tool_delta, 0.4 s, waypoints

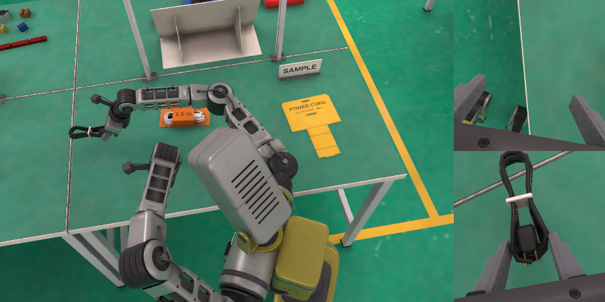R -468 1115 796, -57 82 3, 6 0 100, 45. L -256 1029 518, -33 94 2, 14 3 99, 104. Base. Camera 1201, -3 85 53, 100 4 0

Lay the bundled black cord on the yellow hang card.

R487408472549500428490 L438545511501518490500 B500500500
